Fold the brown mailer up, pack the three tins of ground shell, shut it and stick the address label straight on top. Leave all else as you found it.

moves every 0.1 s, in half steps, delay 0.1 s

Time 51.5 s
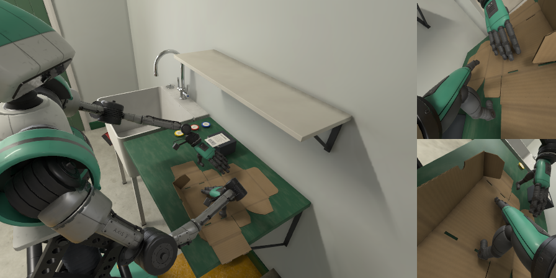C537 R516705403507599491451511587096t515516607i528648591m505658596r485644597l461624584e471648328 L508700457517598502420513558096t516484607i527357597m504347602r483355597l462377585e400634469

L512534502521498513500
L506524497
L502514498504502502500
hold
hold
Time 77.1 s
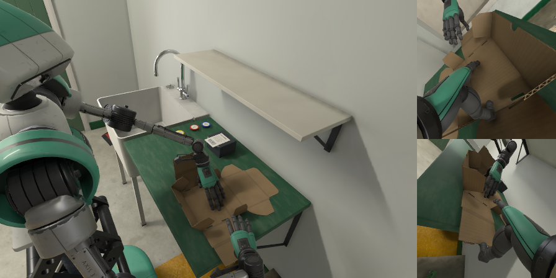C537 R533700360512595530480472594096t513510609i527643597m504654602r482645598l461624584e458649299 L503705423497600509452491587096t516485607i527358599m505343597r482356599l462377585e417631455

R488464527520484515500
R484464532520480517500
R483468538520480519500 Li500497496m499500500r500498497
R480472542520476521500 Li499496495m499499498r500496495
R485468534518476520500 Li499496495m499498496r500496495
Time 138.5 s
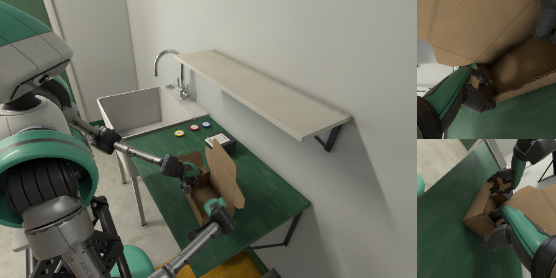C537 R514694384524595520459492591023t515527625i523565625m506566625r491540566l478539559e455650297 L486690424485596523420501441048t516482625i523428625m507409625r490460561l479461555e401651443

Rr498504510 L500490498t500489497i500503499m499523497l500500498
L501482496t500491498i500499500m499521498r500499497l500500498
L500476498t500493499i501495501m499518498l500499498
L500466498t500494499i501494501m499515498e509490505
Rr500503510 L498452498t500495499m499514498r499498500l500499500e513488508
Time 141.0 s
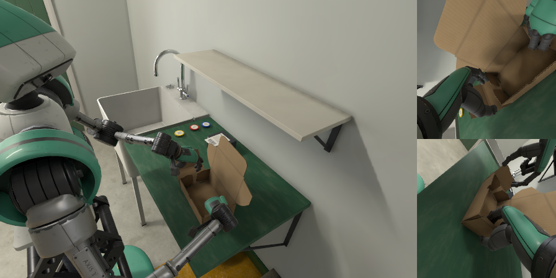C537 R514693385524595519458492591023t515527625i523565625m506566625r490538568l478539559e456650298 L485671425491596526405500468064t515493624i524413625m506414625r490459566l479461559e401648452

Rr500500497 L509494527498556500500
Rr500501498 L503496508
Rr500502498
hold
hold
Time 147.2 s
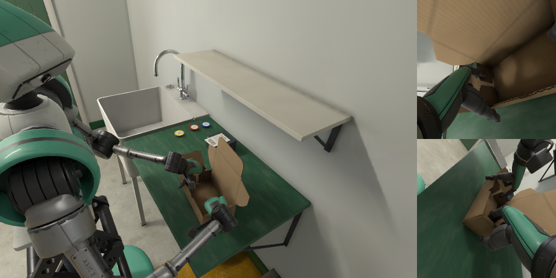C537 R514694385524595519458492591023t515527625i523565625m506566625r491540566l478539559e456650298 L489691429485596522421501439096t514511623i525397625m504399625r490459566l479461559e399654439

Lt502496501i496504501
Lm505501501
Rr499499500 Li495503501
hold
Lm506500500
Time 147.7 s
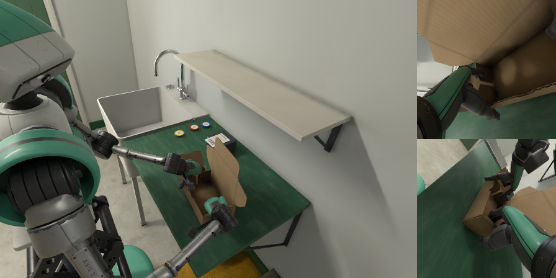C537 R514694385524595519458492591023t515527625i523565625m506566625r490540566l478539559e456650298 L489692429486596522421502439094t515508624i525398626m504399625r490459566l479461559e399654439

Li494502500
R502508500 Lt501500500m507499500
R502512500
Rr500501500 Lm507499500
Li493500499m507499500
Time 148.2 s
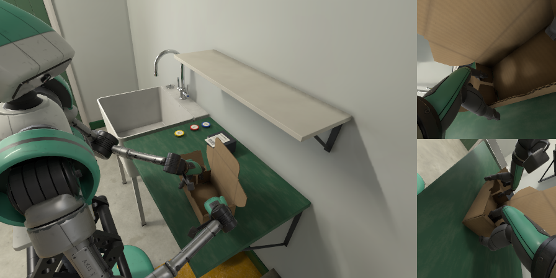C537 R514694385524595520458492591023t515527625i523565625m506566625r490540565l478539559e456650298 L488692429486596522421502439094t515508624i525400626m505398625r490459566l479461559e398654439

Lt501499500m508500500
Lt501497500i493499499
Rr500500502 Li492499499m508500500
R502514500 Li492498498
R502520500 Lt499502501i492498498m509500500
R502522500r501499502 Lt499503500i491496497
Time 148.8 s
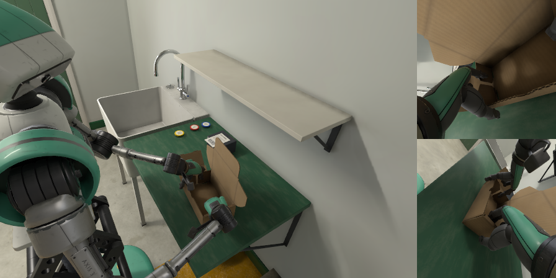C537 R514694385525595520458492590023t515527625i523565625m506566625r490541565l478539559e456650298 L488692429486597522421502439092t516505624i525400626m505397626r490459566l479461559e398654439

Lt499503500i491495497
Rr500499503 Li490494496
Li490493496
Rr500500504 Li490492495
R502518496 Li489491495
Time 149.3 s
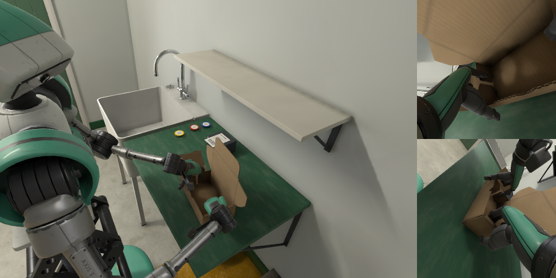C537 R514694385525595520458492590023t515527625i523565625m506566625r490540564l478539559e455650298 L488692429486597522421502439096t515509624i525398626m505396625r490459566l479461559e398654439

R502506496r500500504 Li489491494m510503499
R502494498 Li489490494m510504500
R502484500r499499503 Li488489494
R502476500r500500501 Li488490494m510506501
R500482500r500500499 Li488490493m510507501
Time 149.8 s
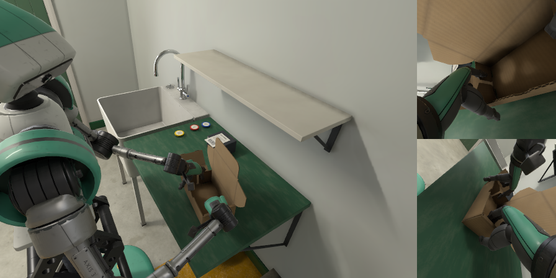C537 R514692385524595519458492591023t515527625i523565625m506566625r490539569l478539559e456650297 L489692429485597521421501439096t515509624i525395625m505394624r490459566l479461559e398654439

R500492500 L498508504i487489493m510508501
Rr500500498 Lm510509501
Li486492495
Li486493496m510510501
Li485494497m510510501
R500500502 Li485495498m510511502
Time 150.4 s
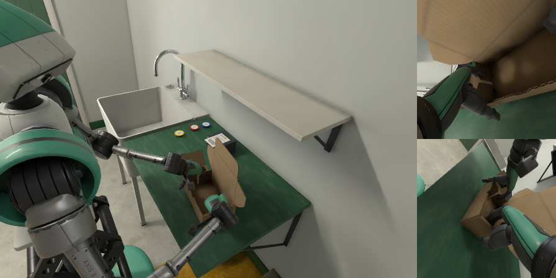C537 R514690385524595519458492591023t515527625i523565625m506566625r490540567l478539559e456649297 L489693429485597521420501439096t515509624i526393622m506394624r490459566l479461559e398654439

R498498502 Li485497499
R498498504 Li485498499m510511502
R498498502 Li485499498m510512501
Li484499498
Lm511512501
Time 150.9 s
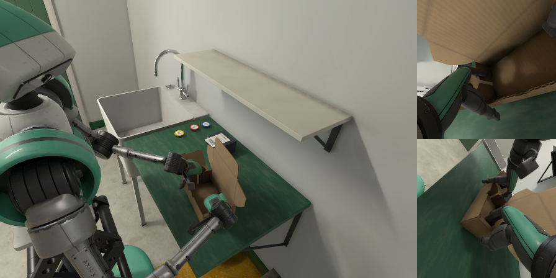C537 R513690385524595519458492591023t515527625i523565625m506566625r490540567l478539559e456649297 L489692429486597521420501440096t515509624i525395624m505396625r490459566l479461559e398654439

Li484499498
R502504502 Li484500498
R501516504496502503500
R503526508493502505500 Li483500499
R501528506493502505500 Li483501499
R501524504
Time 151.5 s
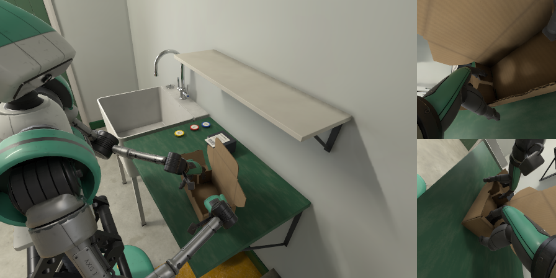C537 R514693386522596516459494591023t515527625i523565625m506566625r490540567l478539559e457650298 L489692429486597521420501440096t515509624i525395624m506398625r490459566l479461559e398654439

R500526500 Li482501498
R500532498r500501502 Li482502499m512510502
R499534496
R499536494 Li481503499
Rr500499505
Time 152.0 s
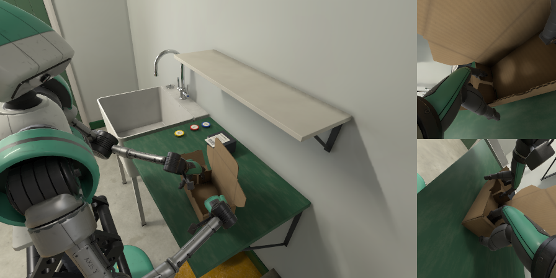C537 R514695387523596517460494591023t515527625i523565625m506566625r490541562l478539559e457650300 L489692429486597521420501440096t515509624i526396625m506397626r490459566l479461559e398654439

Rr500499506 Lm511511500
R499532494r500499507 Li481503498
Rr500499508 Li481503499
Lt500499500i483503499m510508500
Rr499499509 L496508501t500492501i494508501m503507500
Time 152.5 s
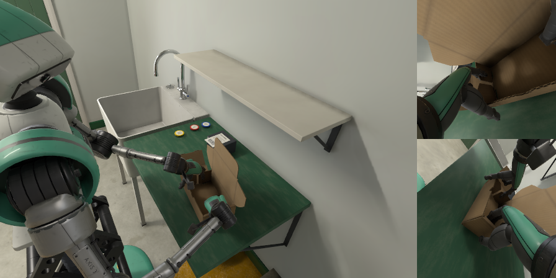C537 R514695387524596517460494591023t515527625i523565625m506566625r490540562l478539559e457650299 L489692429486597521420502440096t515509624i526397625m506398625r490459566l479461559e398654439

L496504499t500487500i497512500m501511500
L494502499t500488500i498514500m501512500
R499534494495500505500r500500509 L494500497t500499500i498513500m501512500
Rr500500510 L495498495t500493500i499505500m501506500
L497498496t501478499i499511501m501511500r500500498l500500498
